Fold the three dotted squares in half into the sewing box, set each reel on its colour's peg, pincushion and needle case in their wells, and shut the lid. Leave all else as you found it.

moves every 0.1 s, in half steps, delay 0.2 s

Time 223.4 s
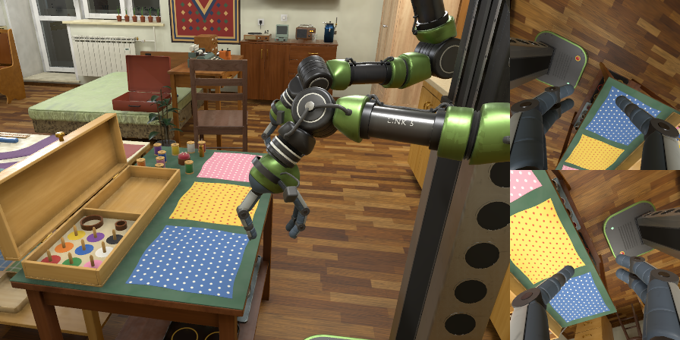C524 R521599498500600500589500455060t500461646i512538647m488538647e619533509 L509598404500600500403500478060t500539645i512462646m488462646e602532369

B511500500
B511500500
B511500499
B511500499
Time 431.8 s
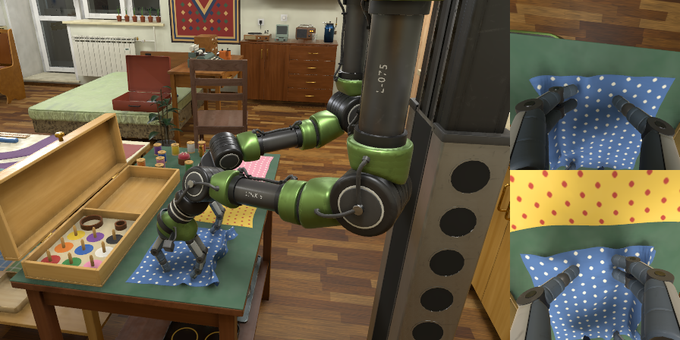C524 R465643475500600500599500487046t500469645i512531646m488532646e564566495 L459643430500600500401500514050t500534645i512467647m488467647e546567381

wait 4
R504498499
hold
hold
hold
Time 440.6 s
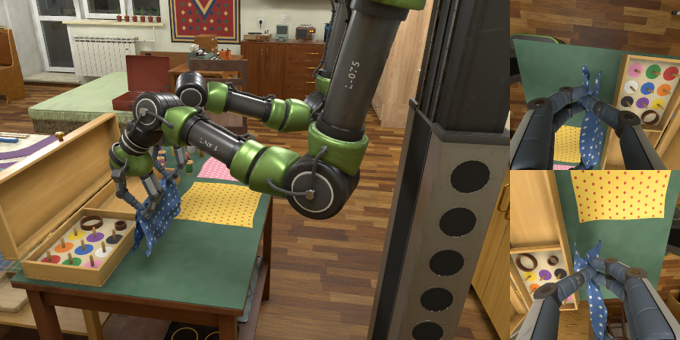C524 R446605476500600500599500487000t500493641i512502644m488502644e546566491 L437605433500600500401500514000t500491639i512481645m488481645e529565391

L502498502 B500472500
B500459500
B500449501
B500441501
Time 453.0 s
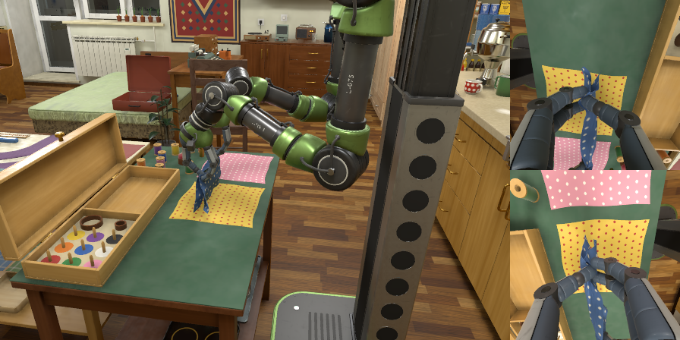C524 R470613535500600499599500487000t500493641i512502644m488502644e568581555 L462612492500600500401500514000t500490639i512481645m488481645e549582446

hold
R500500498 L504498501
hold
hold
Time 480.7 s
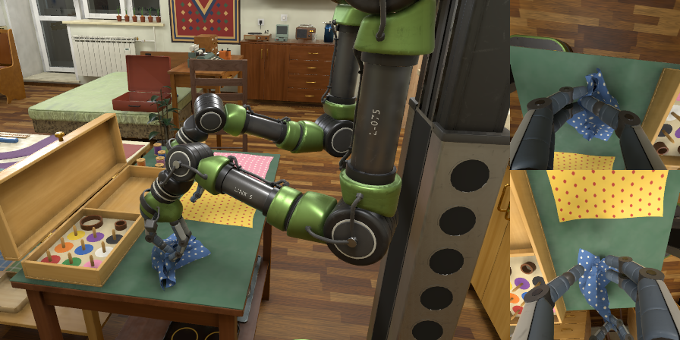C524 R457618473499600500599500487033t500474646i512524647m488524647e556582494 L453631425500600500401500514000t500490639i512481645m488481645e547581382

R523512489 L515538492
R521512489t500494500i500506500m500506500 L509524495
R521512491 L506514497
R519510492t500495500i500505500m500505500
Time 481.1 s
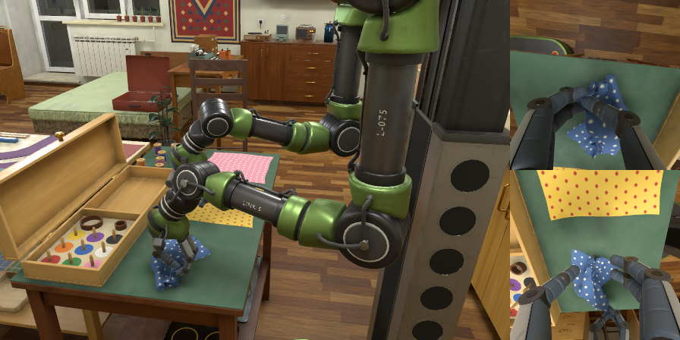C524 R461621471500600500599500487046t500467646i512531647m488531647e559581495 L456639424500600500401500514000t500490639i512481645m488481645e550581381

R517510492t500497500 L502502500
R513508492t500497500i500504500m500504500
R513506494t500498500
R510504497500500498500 L502500500
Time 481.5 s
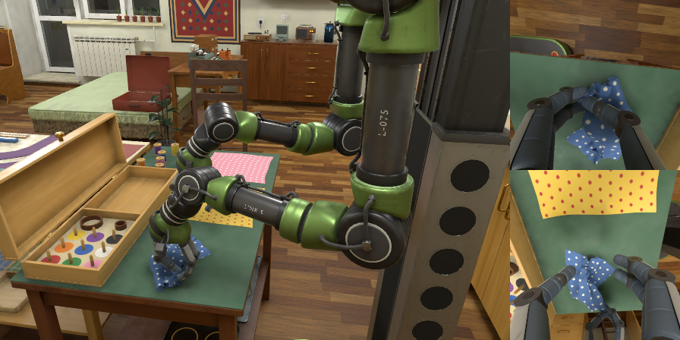C524 R463623470499600500599501487056t500463646i512536647m488536647e562581496 L456640423500600500401500514000t500490639i512481645m488481645e550581381

hold
hold
hold
hold
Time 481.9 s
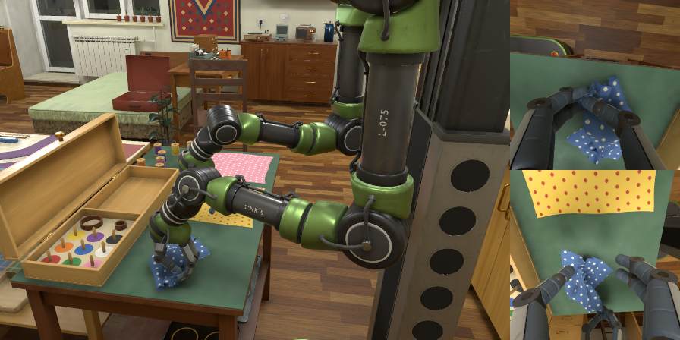C524 R465623469500600500599500487059t500461646i512538647m488537647e562581496 L456640423500600500401500514000t500490639i512481645m488481645e550581381

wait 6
R497508494500508502500t500498500i500502500m500502500
R491518489500516502500t500496500i500504500m500504500
R484532482500526502500t500496500i500504500m500504500
R479540478500532500500t500496500i500504500m500504500
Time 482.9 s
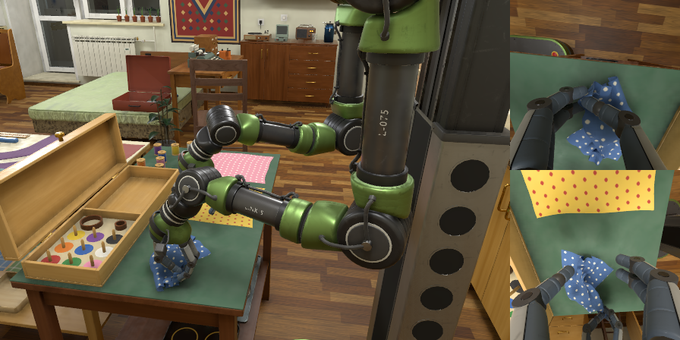C524 R464625468500600500599500483062t500460646i512539647m488539647e561581496 L456640423500600500401500514000t500490639i512481645m488481645e550581381

R477546475500538500500t500496500i500505500m500505500
R474548473500540500500t500496500
R477548475500538502500t500496500i500505500m500505500
R479548478500536502500t500496500m500504500
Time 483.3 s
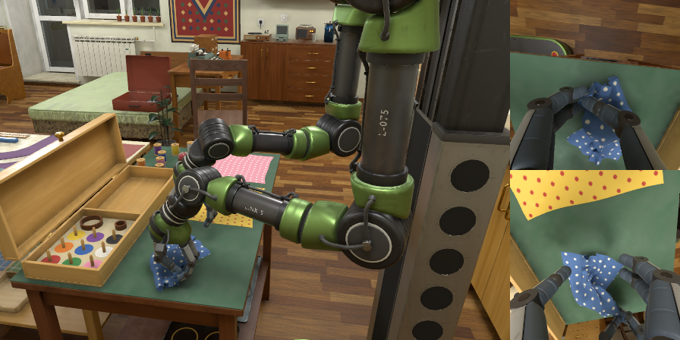C524 R461631465500600500594500466071t500456646i512543647m488543647e557582494 L456640423500600500401500514000t500490639i512481645m488481645e550581381

R484542482500528502500i500503500
R488538487500520500500
R495532493500512500500
R498528496
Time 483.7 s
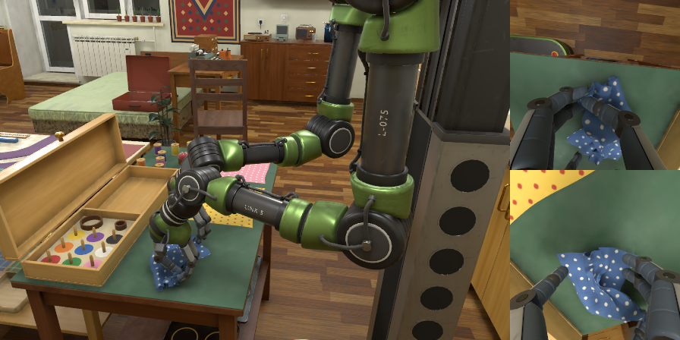C524 R457640461499600500585501447079t500451646i512547647m488547647e549581490 L456640423500600500401500514000t500490639i512481645m488481645e550581381

R500524500
R502520500
R502516500
R502512500t500499500i500501500m500501500
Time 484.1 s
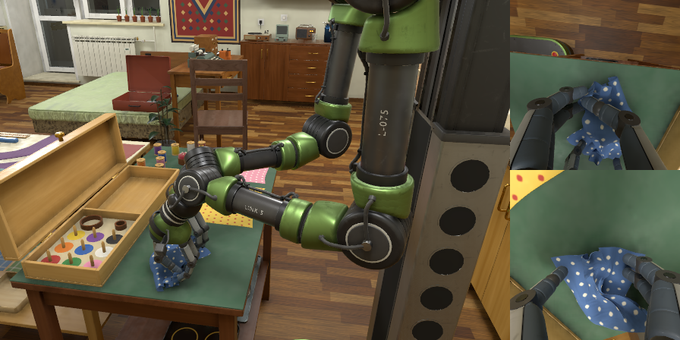C524 R456645461499600500584501445079t500451646i512548647m488547647e548581490 L456640423500600500401500514000t500490639i512482645m488481645e550581381

R502506500500498500500
R504506500t500497500i500503500m500503500
R506506501500496500500m500504500
R508506501500494502500t500496500i500506500m500506500
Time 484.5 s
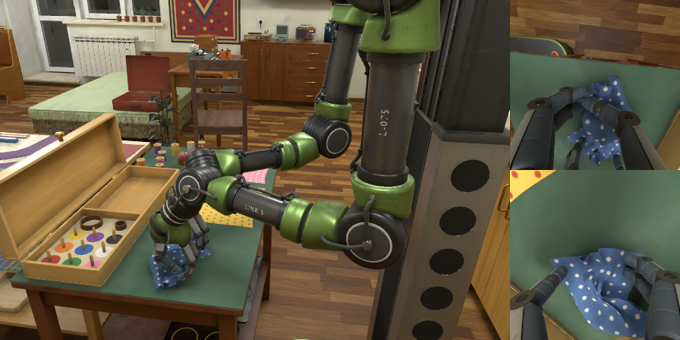C524 R456645461500600500584500446081t500450646i512548647m488548647e548581490 L456640423500600500401500514000t500490639i512482645m488481645e550581381

R512506502502490502500i500507500m500507500
R514506502502488502500t500497500i500509500m500508500
R515506504502488500500t500496500i500510500m500510500 L502498500
R515506504500486500500i500510499m500510499
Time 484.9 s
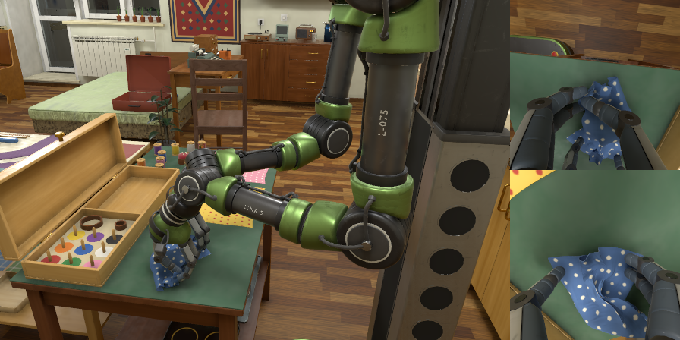C524 R457645461500600499587500450088t500447646i512552646m488551647e549581490 L456640423500600500401500514000t500490639i512482645m488481645e550581381

R515506504500486502500t500495500i500511499m500512499
R515504504502486502500t500495500i500510499m500511499
R514504502502486502500t500493500i500503501m500510499
R512504502502488500500t500492500i500500501m500510499
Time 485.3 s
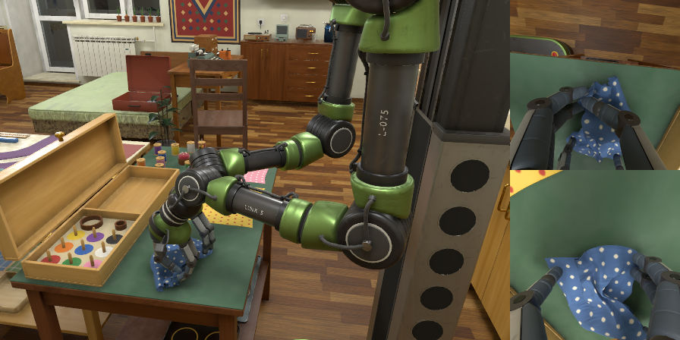C524 R458646461500600499590500456104t500442646i512564646m488561646e552581492 L456640423500600500401500514000t500490639i512482645m488481645e550581381

R513504504500488500500t500492499
R513502506500488500500t500491498i500501500m500509498
R513502506500486502500m500505499
R513502506502486502500t500492499i500505500m500501501
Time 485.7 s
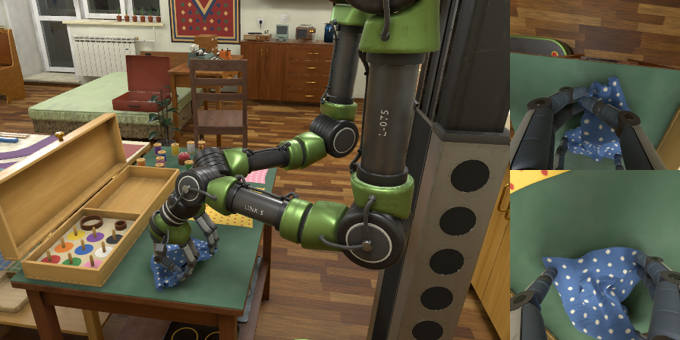C524 R460646461500600499593500463117t500433645i512564647m488571645e554581493 L456640423500600500401500514000t500490639i512482645m488481645e550581381

R513502506502488502500t500498500i500505500m500496501
R513502506500488500500t500499501i500507500m500497502
R513502506500488500500t500501501i500507499
R513504506500488500500t500499501i500508499m500502501
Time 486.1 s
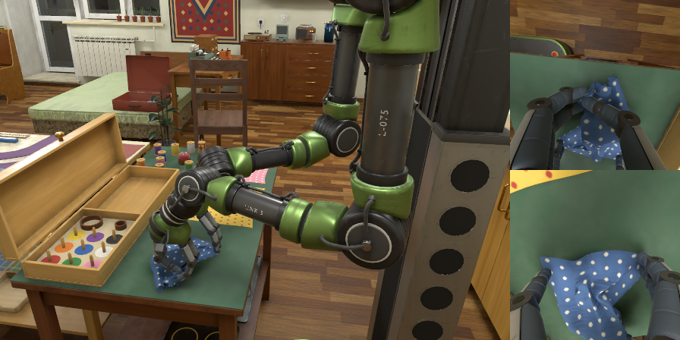C524 R461646462500600500595500468125t500427644i512567647m488571646e555582494 L456640423500600500401500514000t500490639i512482645m488481645e550581381

R511502507500488502500i500503500
R509502505500490502500t500499501m500502500
R507500505500492502500i500498501m500501500
R506500503500494500500m500501500
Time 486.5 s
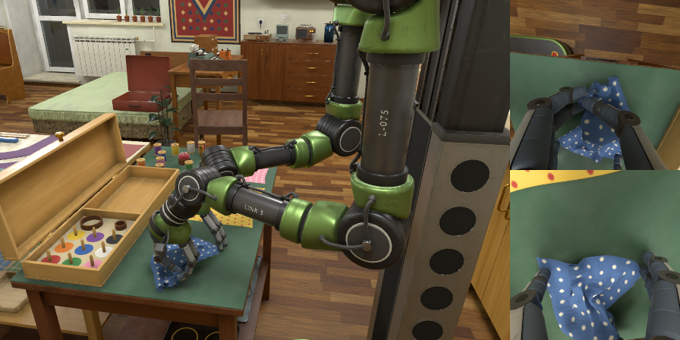C524 R463646463499600499597500475126t500425645i512575646m488573647e558581495 L456640423500600500401500514000t500490639i512482645m488481645e550581381

hold
hold
Rt500502501i500498500
hold
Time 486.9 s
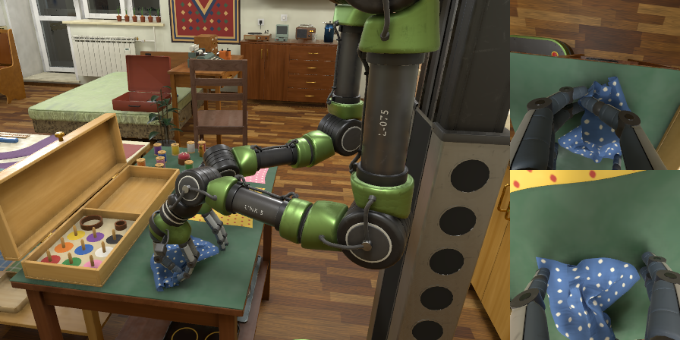C524 R463646463499600499598500478126t500424645i512574646m488574647e559581495 L456640423500600500401500514000t500490639i512482645m488481645e550581381

hold
R502494500t500504501i500497501m500498501
R502484500t500511504i500492503m500492503
R504474498500502500500t500522506i500484505m500484505
R501466496t500524505i500482504m500481504
R503462496500504500500t500495497i500503498m500503498
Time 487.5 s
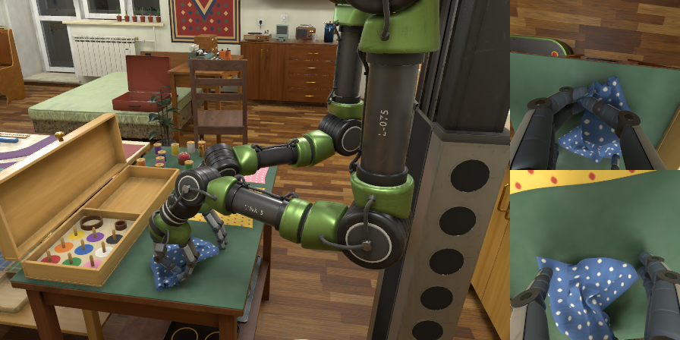C524 R464644463500600499597500478116t500434649i512566649m488567649e559581495 L456640423500600500401500514000t500490639i512482645m488481645e550581381

R501462496t500489495i500506496m500507496
R501466496500504500500t500488495i500507496m500508496
R501472496t500499497i500501498m500498497
R501480496t500502499i500497499m500498499
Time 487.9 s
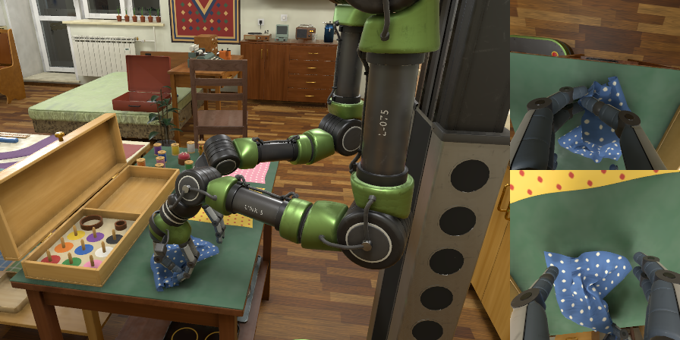C524 R464638463499600499597500476115t500433647i512565647m488566648e559581495 L456640423500600500401500514000t500490639i512482645m488481645e550581381

R501486496500502500500t500504500i500496500m500497500
R502490498t500505500i500495500m500495500
R502492498500502500500t500508500i500495500
R502494498500502500500t500504500i500495500
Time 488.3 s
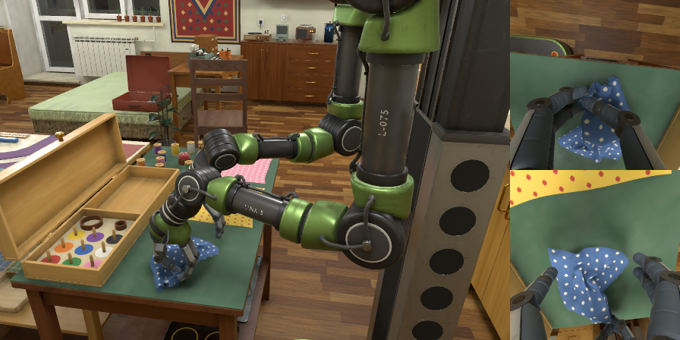C524 R464635462499600499597500475107t500437646i512561647m488562647e559581495 L456640423500600500401500514000t500490639i512482645m488481645e550581381

R501494496t500504500i500495500m500496500
R501494496500502500500t500504500i500495500m500495500
R501492496500502500500t500508500i500495500m500491500
R501494496500504500500t500504500i500495500m500495500
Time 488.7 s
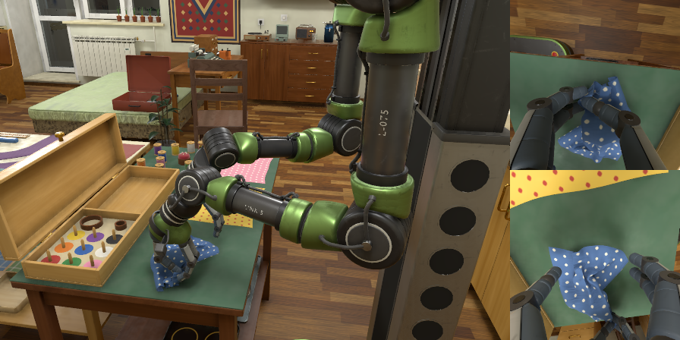C524 R464634461499600499596500474096t500443646i512555647m488557647e559581495 L456640423500600500401500514000t500490639i512482645m488481645e550581381

R501494496t500507500i500495500m500492500
R500494496t500504500i500495500m500495500
Rt500508500i500495500m500495500
R502494498500502500500t500504500i500495500m500495500
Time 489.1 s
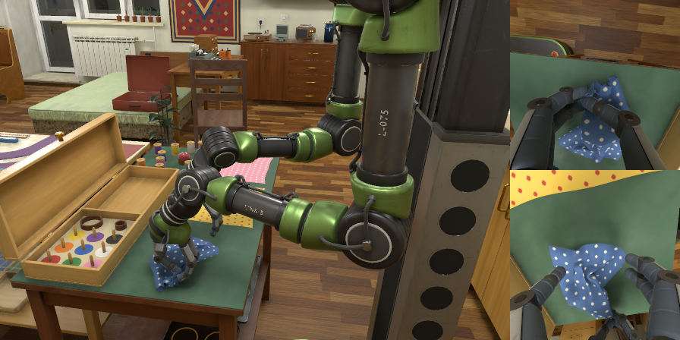C524 R464634461499600499596500472083t500449646i512550647m488549647e558581495 L456640423500600500401500514000t500490639i512482645m488481645e550581381

R502496498t500504500i500495500m500495500
R501496496t500505500i500495500m500495500
R501496496i500495500m500495500
R502496498500502500500t500505500i500495500m500495500
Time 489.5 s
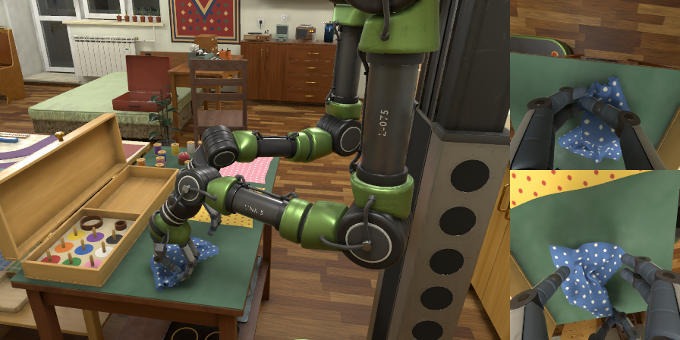C524 R464633460500600499596500471072t500455646i512544646m488544647e558582495 L456640423500600500401500514000t500490639i512482645m488481645e550581381

R502496498t500505500i500495500m500495500
R500496498t500505500i500495500m500495500
Rt500505500i500495500m500495500
Rt500504500i500495500m500495500
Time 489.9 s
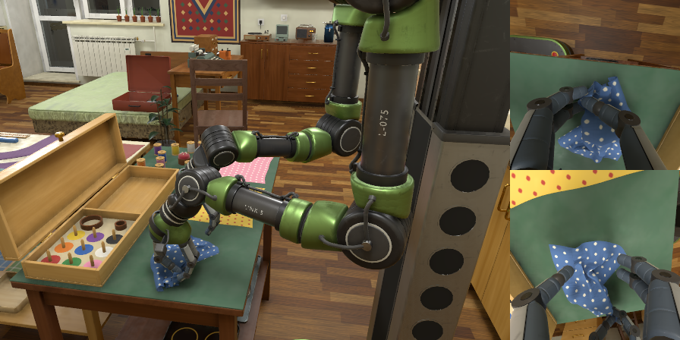C524 R464632460500600499595500470061t500461646i512539647m488538647e557582495 L456640423500600500401500514000t500490639i512482645m488481645e550581381

R502498500t500508498i500494499m500494499
Rt500517496i500488498m500488498
Rt500499500i500499500m500499500
R502498500t500495501m500503501
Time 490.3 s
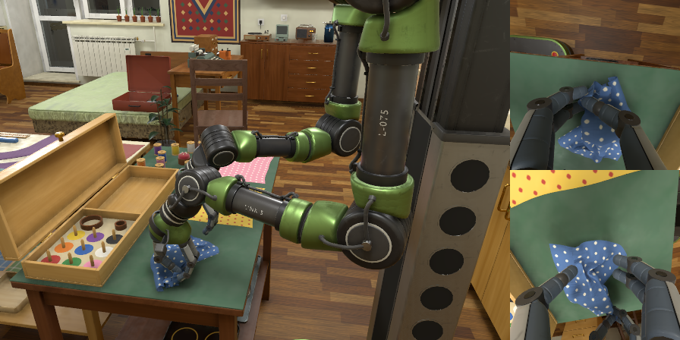C524 R463632460500600499595500470047t500468645i512533646m488532646e557582494 L456640423500600500401500514000t500490639i512482645m488481645e550581381

hold
hold
hold
R502508500
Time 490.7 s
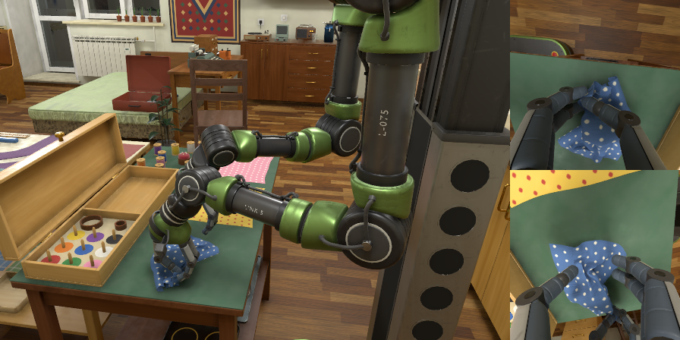C524 R463632460500600499595500470049t500466645i512532646m488533647e557582494 L456640423500600500401500514000t500490639i512482645m488481645e550581381

R504520501500498500500t500499500i500501500m500501500
R504532503500496500500
R504540503500494500500
R504540503
R504538503500496502500
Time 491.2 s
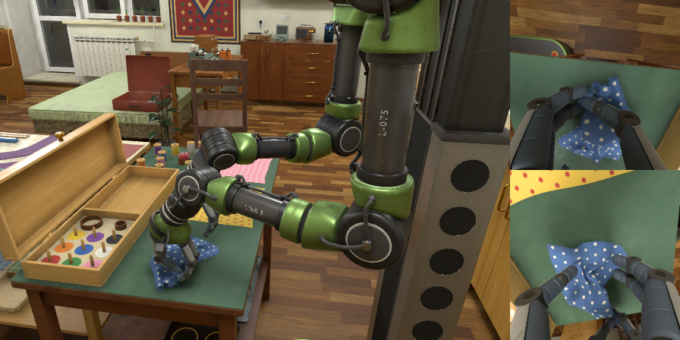C524 R464636460500600499596500472050t500466645i512533646m488533647e558582495 L456640423500600500401500514000t500490639i512482645m488481645e550581381

R504532501
R504528501
R502522500500500500500
R502520500
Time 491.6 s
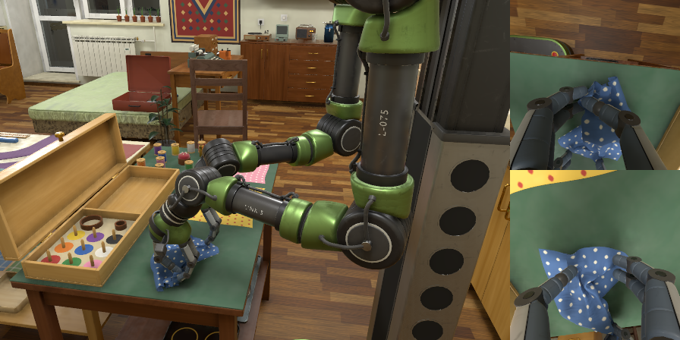C524 R464642460499600499596501474051t500466645i512533646m488534647e558581495 L456640423500600500401500514000t500490639i512482645m488481645e550581381

R500514500
R502512500
hold
hold
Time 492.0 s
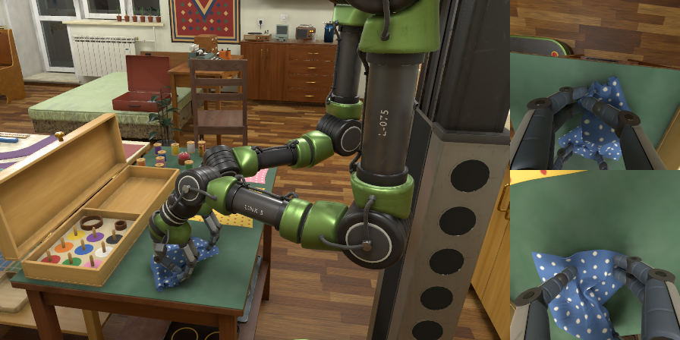C524 R464645460500600500596500474051t500466645i512533646m488534647e558581495 L456640423500600500401500514000t500490639i512482645m488481645e550581381

hold
Rt500504500i500496500m500496500
hold
Rt500505500i500496500
Rt500505500i500495500m500496500
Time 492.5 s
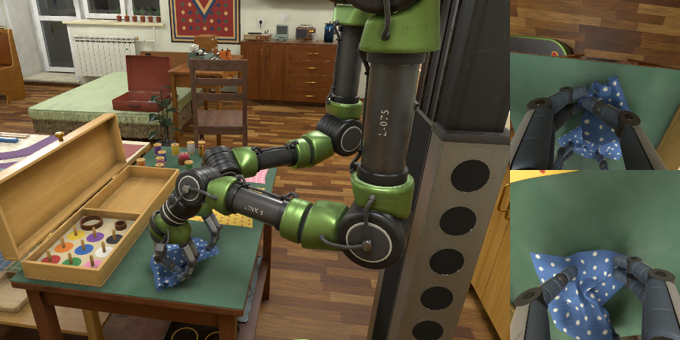C524 R464645460500600499596500474050t500466645i512533646m488533646e558581495 L456640423500600500401500514000t500490639i512482645m488481645e550581381

Rm500496500
Rt500505500m500496500
Rt500505500i500495500m500501500
hold
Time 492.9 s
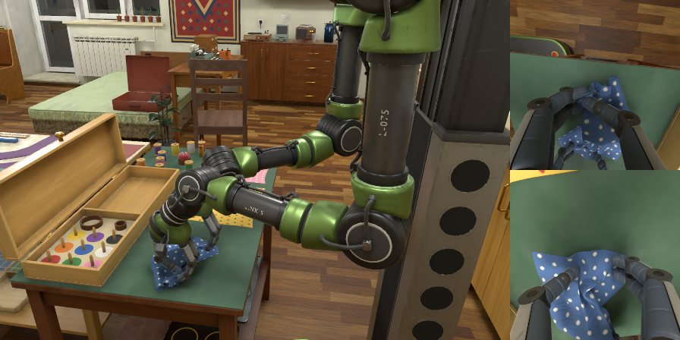C524 R464645460500600499596500474042t500472645i512531646m488531646e558581495 L456640423500600500401500514000t500490639i512482645m488481645e550581381

Rt500505500
Rt500505500i500499500
Rt500505500
Rt500505500i500499500
Rt500501500i500499500
Rt500513496i500489498m500490499
Rt500525490i500479495m500481496
Rt500532483i500472491m500474492
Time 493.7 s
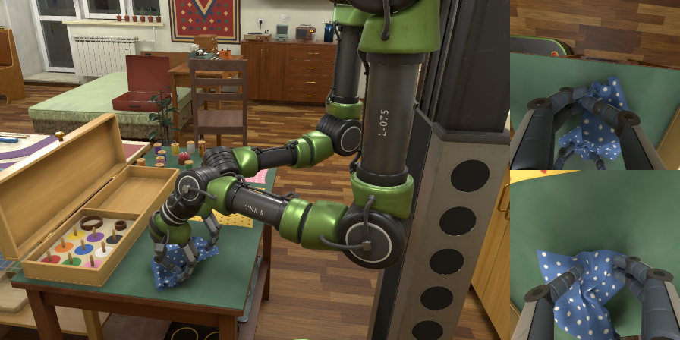C524 R464645460499600500596501474037t500477645i512532647m488531646e558582495 L456640423500600500401500514000t500490639i512482645m488481645e550581381

Rt500524487i500475492m500478493
Rt500514493i500483495m500484495
Rt500510497
Rt500511496i500487496m500487496
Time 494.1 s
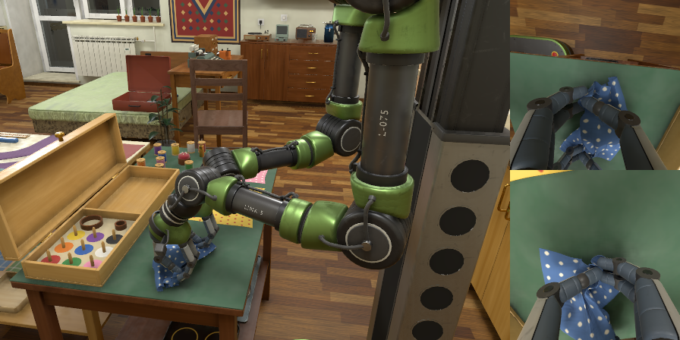C524 R464646460500600500596500474000t500501635i512511641m488513642e558582495 L456640423500600500401500514000t500490639i512482645m488481645e550581381

Rt500513494i500486494m500485494
Rt500513493i500484493
Rm500483493
R500496502t500513492i500483493 L500496500
R500488504500498500500t500514492 L502492500
R501476508500496500500 L500488502
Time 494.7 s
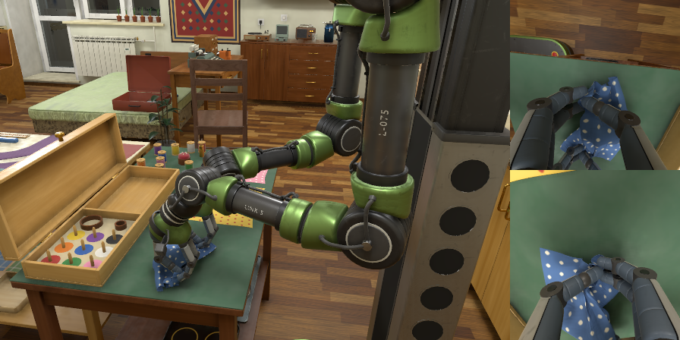C524 R464646460500600500596500474000t500502637i512511643m488512644e558581495 L456640423500600500401500514000t500490639i512482645m488481645e550581381

R501466510500494500500i500483492m500483492 L500484502
R501458512500494500500t500515491i500482492m500482492 L500480502
R502454514500494500500 L500476502
R500452516500494500500 L500470504
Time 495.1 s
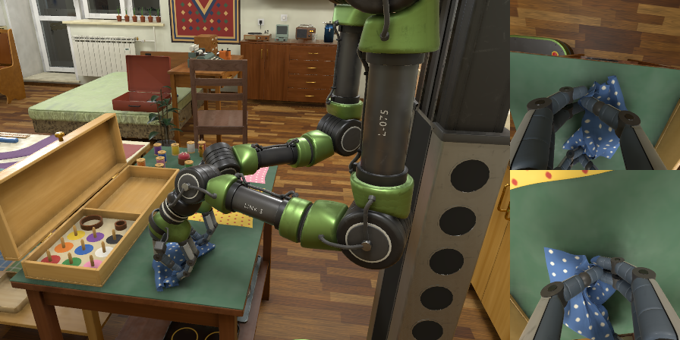C524 R464642462500600499597500476000t500502638i512511644m488512644e559581495 L456638424500600500401500514000t500490639i512482645m488481645e550581381

R500448518500494500500t500516490 L499464506
R499446520500494500500i500481491m500482491 L497458506
R497442525500494500500 L495448509
R495440525500494500500 L493442511
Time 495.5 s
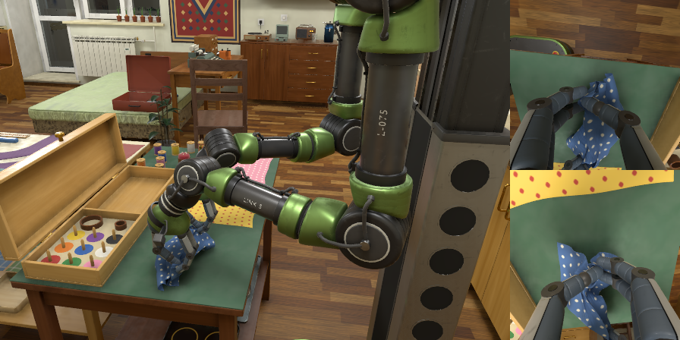C524 R464634464500600499598500479000t500503638i512510645m488512644e560581496 L456633424500600500401500514000t500490639i512482645m488481645e549581381

R493440527502494500500m500481491 L491438511
R489442526502494500500 L489442511
R487450526502494500500 L489448511
R481456523 L481456512
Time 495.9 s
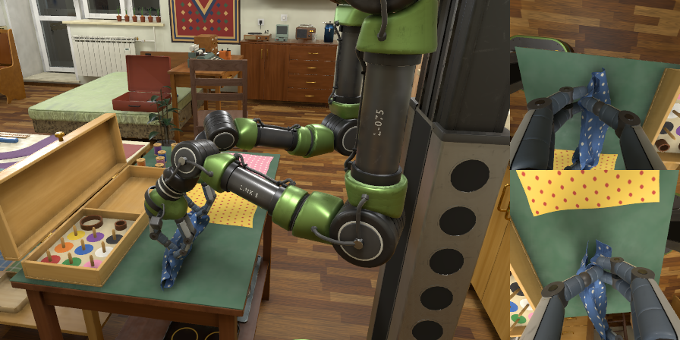C524 R463624469500600499599500483000t500503638i512510645m488511644e560581495 L454624426500600500401500514000t500490639i512482645m488481645e546581383

R472464520500496500500 L473464511
R460470517 L461470513
R450476518 L449474512
R446480517500498500500 L445478513
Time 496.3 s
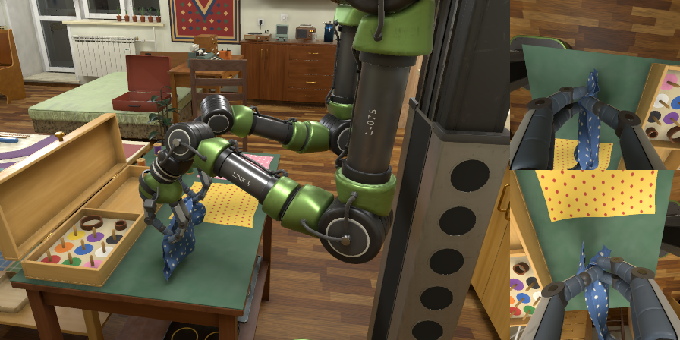C524 R459617472500600500599500486000t500502639i512510645m488511645e556582494 L451617428500600500401500514000t500490639i512482645m488481645e540581386

R449482514 L449482512
R463486511 L463488509
L480492504
hold
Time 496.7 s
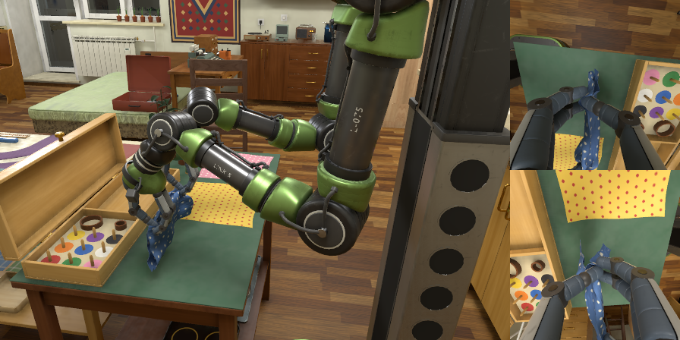C524 R450614475500600499599500487000t500502639i512510645m488511645e548581492 L442613430501600500401501514000t500490639i512482645m488481645e532581390

hold
hold
hold
hold
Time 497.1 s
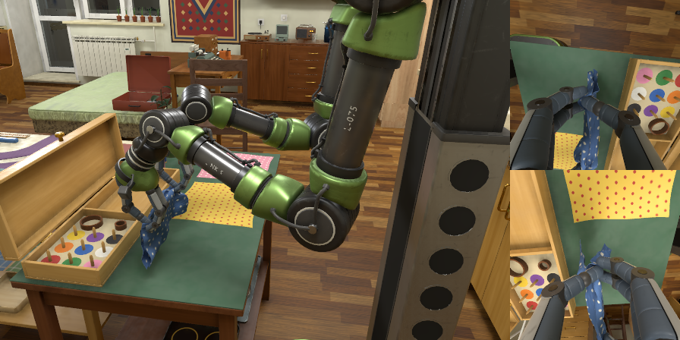C524 R448613476500600500599500487000t500502639i512510645m488511645e547581492 L440613431500600500401500514000t500490639i512482645m488481645e531581390

hold
hold
hold
hold
